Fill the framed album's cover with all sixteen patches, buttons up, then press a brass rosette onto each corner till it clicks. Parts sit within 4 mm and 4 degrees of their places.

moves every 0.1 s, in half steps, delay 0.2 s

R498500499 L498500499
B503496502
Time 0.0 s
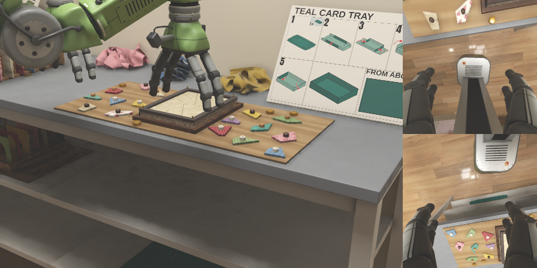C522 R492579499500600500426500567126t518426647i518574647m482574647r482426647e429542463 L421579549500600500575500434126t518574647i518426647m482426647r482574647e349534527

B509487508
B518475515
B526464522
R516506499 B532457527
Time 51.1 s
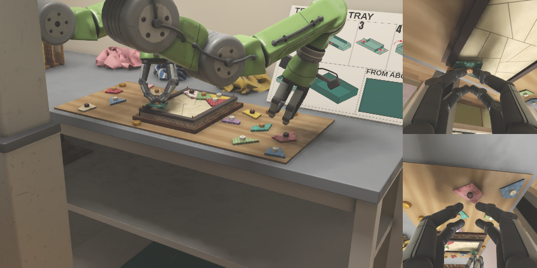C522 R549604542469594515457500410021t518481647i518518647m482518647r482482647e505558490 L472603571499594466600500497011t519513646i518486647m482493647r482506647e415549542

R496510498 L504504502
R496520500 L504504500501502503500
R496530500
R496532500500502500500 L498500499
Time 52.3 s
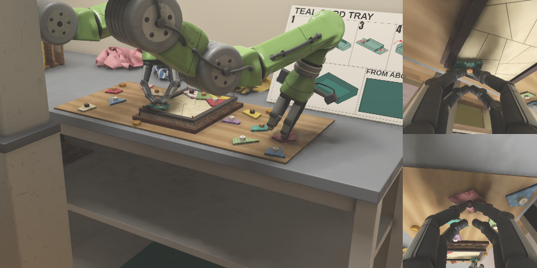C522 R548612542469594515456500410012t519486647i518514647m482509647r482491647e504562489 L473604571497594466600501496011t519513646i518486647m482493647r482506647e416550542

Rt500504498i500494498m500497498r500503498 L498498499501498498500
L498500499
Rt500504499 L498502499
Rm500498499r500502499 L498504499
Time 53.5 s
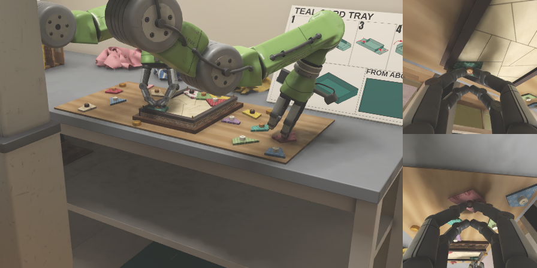C522 R548613542469594515456500410010t518487647i518513647m482507646r482493646e504562489 L472606571498594467600501497011t519513646i518486646m482493647r482506647e415551542

R498498499 Lt500499499i500502499m500502499r500499499
R498494499 Lt500501500i500501500m500501500r500499500
R496480500500502500500 Li500499500m500499500r500501500
R493468501500508500500 L498498499t500502500i500498500m500498500r500502500
R483462507500526500500 L498496499t500502500i500497500m500497500r500503500
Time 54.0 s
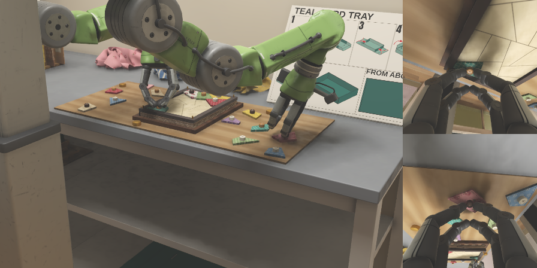C522 R548611542469594515456500410010t518487647i518513647m482507646r482493646e504561489 L472606571498594467600501497012t519514646i518486647m482493647r482507647e415551542

R473462513500542500500 L497492501t500503500i500497500m500497500r500503500
R455464522500554500500 L496484500500498500500t500504500i500495500m500490500r500510500
R438468529500562500500 L493478501502490501500t500503500i500497500
R422478535499564502500 L482482504503474499500i500499500
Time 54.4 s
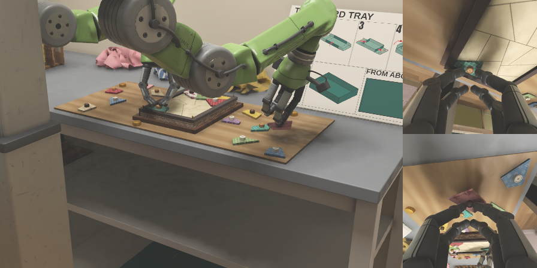C522 R541602547477594524428500430010t518487647i518513647m482507646r482493646e498564486 L472604571499594467600501499020t519518646i518481647m482486647r482513647e415550542

R411490538501564503500 L468490511504456500500
R406496540502564501500 L450498520506442501500
R405498542502566501500 L432500528508436502500
R406498540501566503500 L416500534507434504500
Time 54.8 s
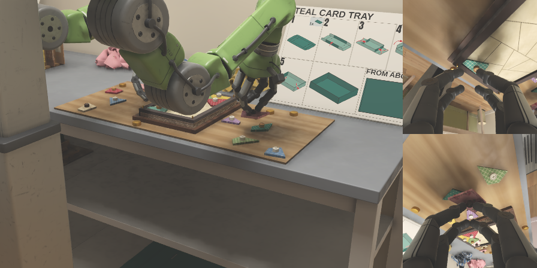C522 R523601556491594533404501471010t518487647i518513647m482507646r482493646e486571481 L465602575510596472594500533022t519519646i518481647m482482647r482518647e408554538

R407498538501566503500 L407502538504432504500
R409500539501564503500 L403502541504432504500
R411500538501564503500 L402502543505434507500
R418498533501566503500 L408500541504434509500
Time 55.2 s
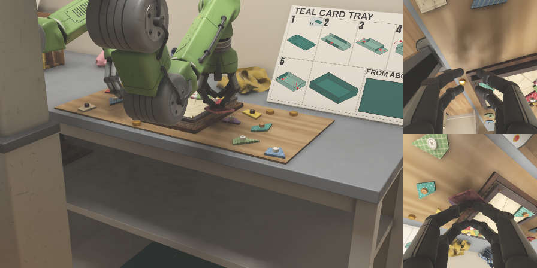C522 R506601564505594534401500513010t518487647i518513647m482507646r482493646e479574478 L448602583518597482570500571022t519519646i518481647m482482647r482518647e397558530

R426500527501566503500 L416502538504432509500
R437500522502564501500 L431502535504432509500
R452502516500562500500 L445504528503436508500
R466506510499554502500 L461506520501444507500
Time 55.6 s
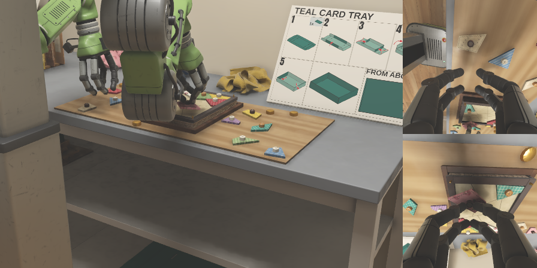C522 R491601571520594528419500558010t518487647i518513647m482507646r482493646e476574484 L430603593519598495527500596022t519519646i518481647m482482647r482518647e394561526

R479508505501542503500 L475508514499456506500
R488508501502526501500 L487508507500474504500
R496506498502512501500 L495506502501488503500
R499504497 L499504497
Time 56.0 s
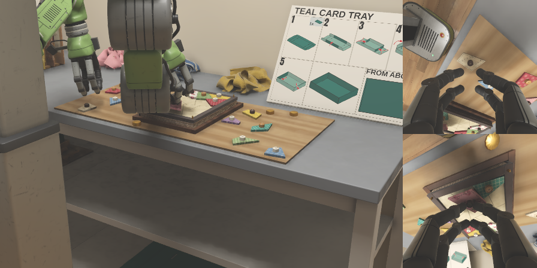C522 R486602573528594520441500581010t518487647i518513647m482507646r482493646e474573489 L424605597516599501494500600022t519519646i518481647m482482647r482518647e393564525

hold
R499500497500500500500
hold
hold
R501498498
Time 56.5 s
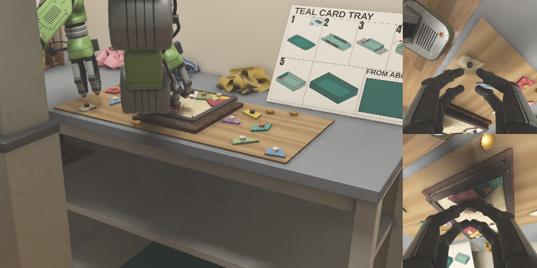C522 R485603573528594520442500582010t518487647i518513647m482507646r482493646e474573489 L424605597516599501493500600022t519519646i518481647m482482647r482518647e393564525

hold
hold
L502498496
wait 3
R505502498497500501500e500510509 L501504498e501512503
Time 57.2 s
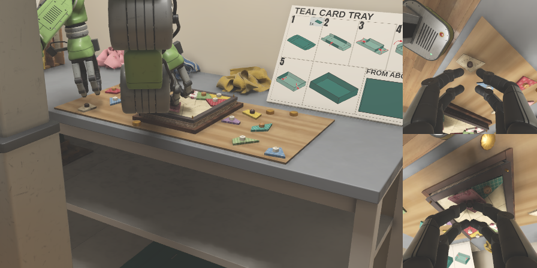C522 R486603573528594520442500582010t518487647i518513647m482507646r482493646e474573489 L424605597516599501493500600022t519519646i518481647m482482647r482518647e393564525

R510504498496500500500 L504510497
R509504500496500498500 L504520497
R506502501496500498500 L503528499
R504504497 L502532496
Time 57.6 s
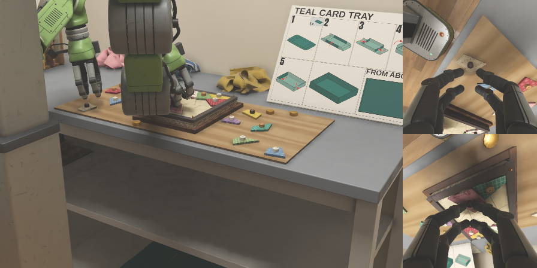C522 R487604573528594518442502582010t518487647i518513647m482507646r482493646e474574491 L424608597516599501493500600022t519519646i518481647m482482647r482518647e393566525

L499528497500498500500t500497500i500503500m500503500r500497500
L499518497t500495500i500505500m500505500r500495500
Li500505500m500505500r500495500
Lt500495500i500505500m500505500r500495500
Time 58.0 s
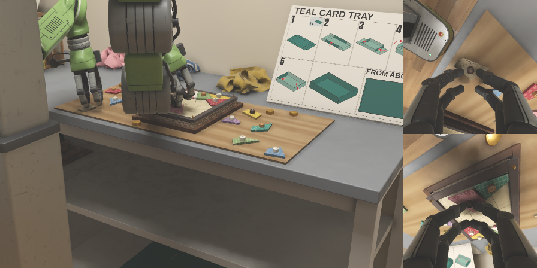C522 R487604573528594517442503582010t518487647i518513647m482507646r482493646e474574491 L425613597515599501492500600016t519515646i518484647m482484647r482515647e393568524

Lt499500500i500505500m500505500r500495500
Li500505500m500505500r500495500
L499504497t500501500i500501500m500505500r500495500
L499504497m500505500r500494500
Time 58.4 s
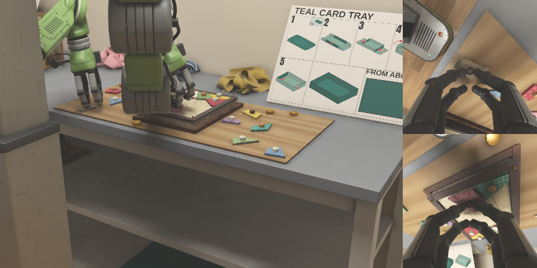C522 R487604573528594517442503582010t518487647i518513647m482507646r482493646e474574491 L425613597515599501492500600012t518515647i518487647m482490647r482510647e393568524

Li500501500r500497500
Lt500497499i500504499m500503498r500497498
hold
R501500498 Lt500496499i500505499
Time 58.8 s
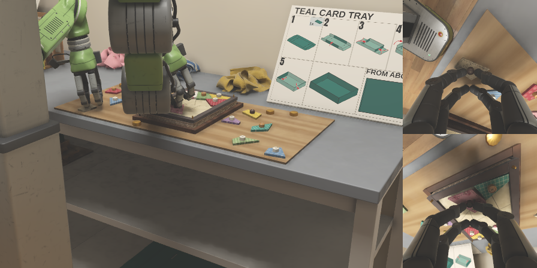C522 R488604573528594517442503582010t518487647i518513647m482507646r482493646e474574491 L425613597515599501492500600011t518514646i518487646m482493646r482507646e393568524

Lt500497499
hold
R500498500
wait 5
R499500497503498499500
R496500498
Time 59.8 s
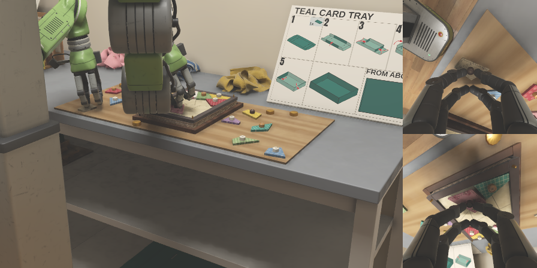C522 R488604573528594517442503582010t518487647i518513647m482507646r482493646e474574491 L425613597515599501492500600011t518514646i518487647m482493646r482507646e393568524

R498502499
R498504499
R499506497
R497504496
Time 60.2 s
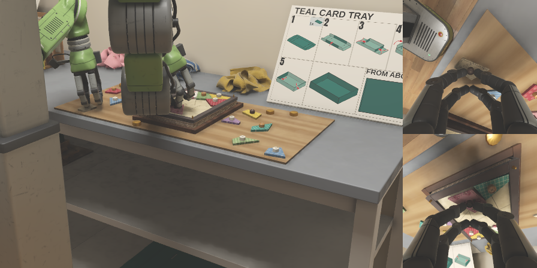C522 R487605573529594518442502581010t518487647i518513647m482507646r482493646e474574491 L425613597515599501492500600011t518514646i518487647m482493646r482507646e393568524

R497504496
R496502498
R496502498
hold
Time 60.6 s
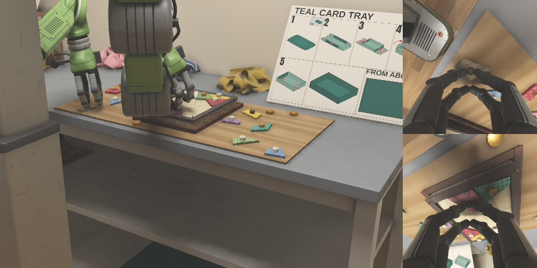C522 R487606573529594518442502581010t518487647i518513647m482507646r482493646e474574490 L425613597515599501492500600011t518514646i518487647m482493646r482507646e393568524

hold
hold
Rt500502500i500498500m500499500r500501500 L499500497
Rt500499500i500499500m500499500r500501500 L499496497
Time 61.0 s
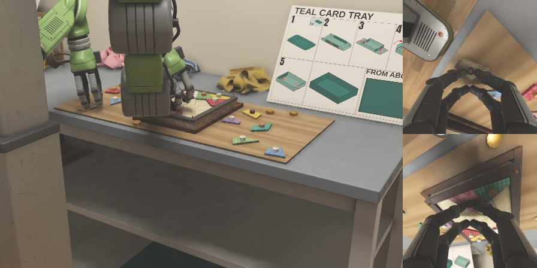C522 R487606573529594518442502581010t518487647i518513647m482507646r482493646e474575490 L425613597515599501492500600011t518514646i518487647m482493646r482507646e393568524

Ri500501500m500501500r500499500 L501484498500504500500
Rt500498500i500502500m500502500r500498500 L504470497500510500500
R501496498t500498500i500503500m500503500r500497500 L514462494502526501500
R501492498t500497500i500504500m500503500r500497500 L525462490500542500500
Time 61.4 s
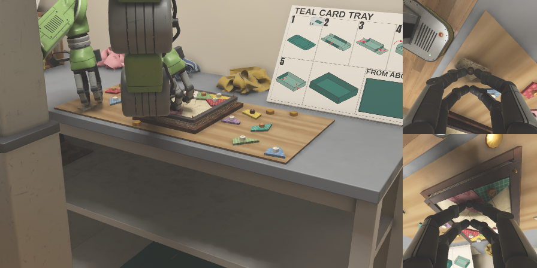C522 R487606573529594518442502581013t518485647i518514647m482508646r482492646e474575490 L425610597515599500495500600011t518514646i518488647m482493646r482507646e393567525

R502484496500498500500t500496499i500505499m500509500r500492500 L539464489500556500500
R505478498500494500500t500498499i500503499m500509500r500492500 L553468489501562498500
R517482497500482500500i500501500 L569478488501564498500
R531488496502472501500 L578488488500564500500
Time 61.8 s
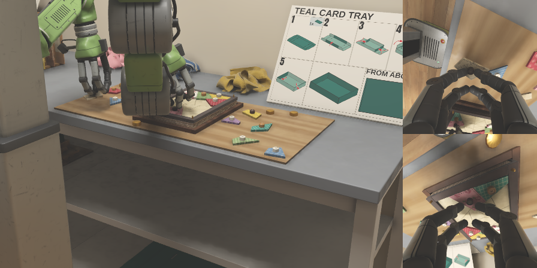C522 R487603573528594519439502579021t518481646i518519646m482516646r482484646e474574490 L435602594514599494538500592011t518514646i518488647m482493646r482507646e395562529

R549494491502464501500 L582496488500564500500
R567498487500458500500 L582498488498564499500
R581500476500456500500 L582498488501566498500i501505498
R590500467501456498500 L580498489501564498500
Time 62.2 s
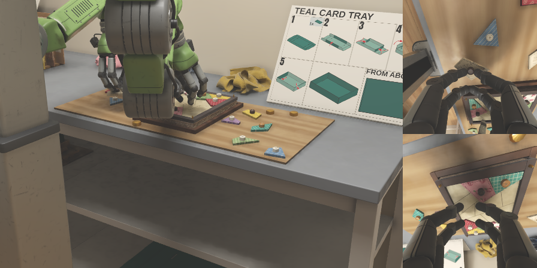C522 R497602572522594525421501562021t518482646i518518647m482518646r482482646e477575486 L450602592510599488573501568011t518514646i518488647m482493646r482507646e402558537

R592500455501456498500 L580498489501564498500
R589498444500456500500 L579498490501564498500i501504498
R585498433500456500500 L580498493501564498500i501504498
R581500424501456498500 L579498495499564497500i501504498
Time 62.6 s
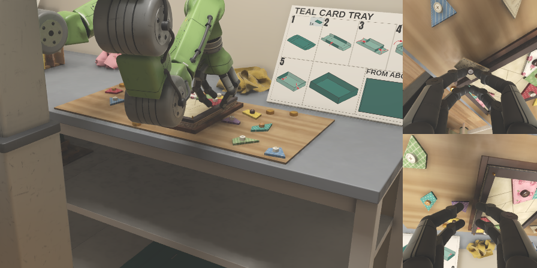C522 R518602560510594532404500529021t518482646i518518647m482518646r482482646e480575479 L469602589503599485598501520011t518514647i518488647m482493646r482507646e412553543

R576500415501456498500 L576498496499564497500i501504499
R569500407498458499500 L574498495501564498500i501504499
R558498406498458499500 L568498498501564498500i501504499
R550500409498456499500 L561498499501564498500i501505498
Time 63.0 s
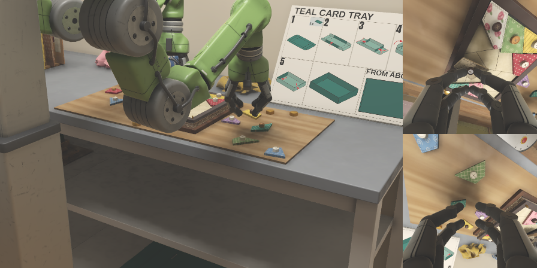C522 R533602541499594534400500497021t518482646i518518647m482518646r482482646e480575474 L486602587495599485596500471011t518514646i518488647m482493646r482507646e426547549

R539502419498456499500 L549500500501564498500i501505498
R528502431498456499500 L539502502501562498500i502505498
R516504450498462499500 L525504504501552498500i502504499
R510508467498470499500 L514506503501542498500i502504499
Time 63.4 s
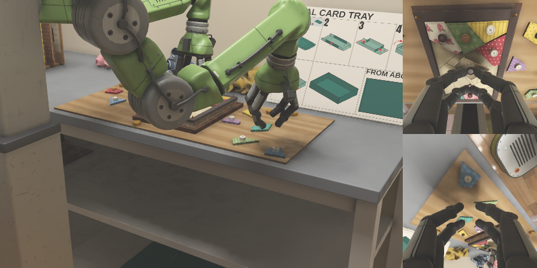C522 R541602525488594533406500466021t518482646i518518647m482518646r482482646e482571473 L497602587489599488572500431011t518514647i518488646m482493646r482507646e438541552

R503508481498482499500 L505508503501526498500i502504499
R500506491498492499500 L499508502501512498500i502505498
Li502505498
L496500498i502505498
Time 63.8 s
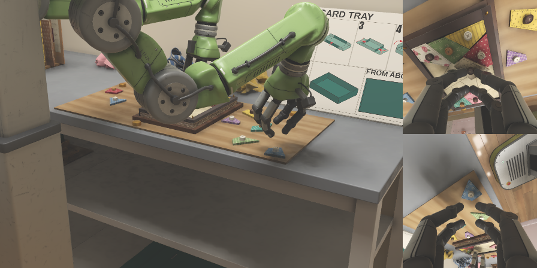C522 R541604521484594531411500455021t518482646i518518647m482518646r482482646e484569473 L498604588487599491560500420011t518514646i518488647m482493646r482507646e440539553

Li502504498
L498500499i502504498
Li502504499
Li502504499
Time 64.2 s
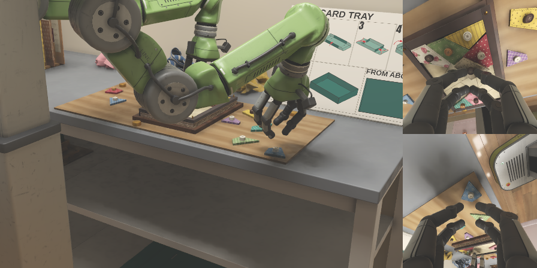C522 R541604521485594530411500455021t518482646i518518647m482518646r482482646e484569473 L498604588488599491560500420011t518514646i518488646m482493646r482507646e440540553

Li502504499
Li502505498
R496498500 L496498500i502505498
L494498499i502505498
Li502504499
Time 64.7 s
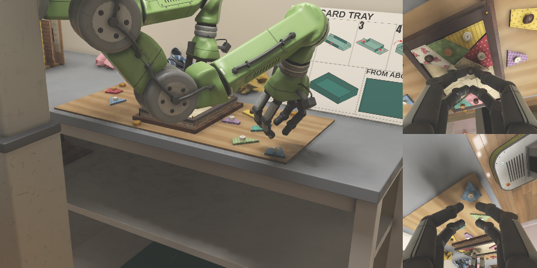C522 R541604521485594530411500455021t518482646i518518647m482518646r482482646e484569473 L498604588488599491560500420011t518514646i518488646m482493646r482507646e440540553

Li502504499
Li502504499
Li502505498
R496502498 L496500500i502505498
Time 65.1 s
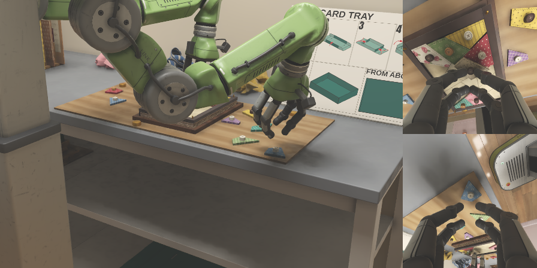C522 R541604521485594530411500455021t518482646i518518647m482518646r482482646e484569473 L498604588488599491560500420011t518514646i518488647m482493646r482507646e440540553

R494506499 L492502498501496498500i502505498
R494514499 L491502495i502504498
R494524499 L493502496501496498500i502504498
R496528500 L496502498i502504499
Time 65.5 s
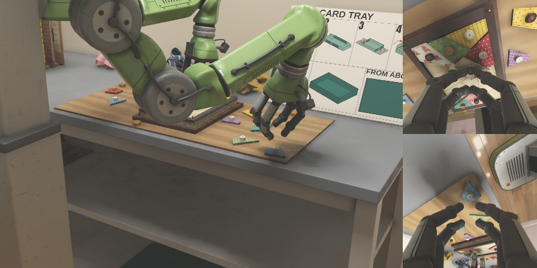C522 R541606521485594530411500455021t518482646i518518647m482518646r482482646e483570472 L497605588488599491561500421011t518514647i518488646m482493646r482507646e439541552

R496528500 Li502504499
R498522499t500504501i500495500m500496501r500504501 Li502504499
R498512499 Li502505498
R498504499t500505500i500495500m500496500r500504500 Li502505498
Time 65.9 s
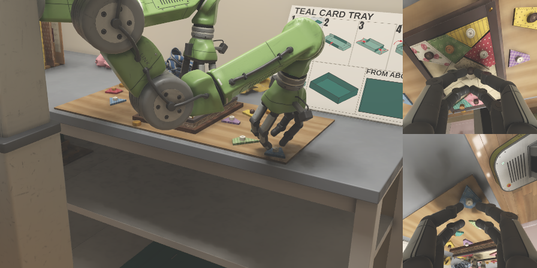C522 R540612521484594530411500455019t518482647i518518647m482518646r482483646e482572472 L497605588489599491562500422011t518514646i518488647m482493646r482507646e438541552

Rt500501500i500495500m500494500r500506500 Li502504498
Ri500499500m500494500r500506500 Li502504499
R496502498 Li502504499
Rt500501499m500494499r500506499 Li502504499
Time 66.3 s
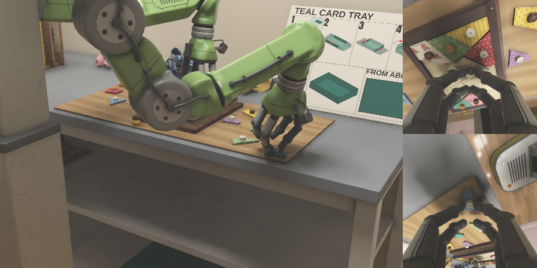C522 R540613521485594530411500455014t518484647i518514647m482511647r482490647e482573472 L497605588489599491562500422011t518514646i518488646m482493646r482507646e438541552

Rm500494499r500506499 Li502504498
Rt500505498i500495498m500497498r500503498 Li502504498
Li502504498
Rt500504499 Li502504499
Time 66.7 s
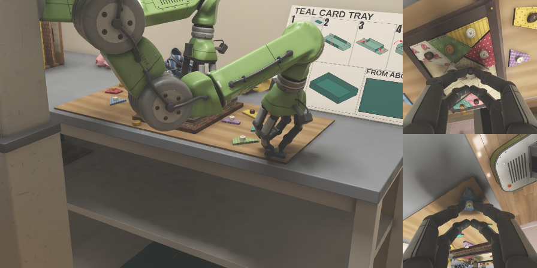C522 R540613521485594530411500455011t518486646i518513646m482507646r482493646e482573472 L497605588489599491562500422011t518514646i518488646m482493646r482507646e438541552

Ri500497499 Li502504499
Li502504499
Li502504499
Li502504498
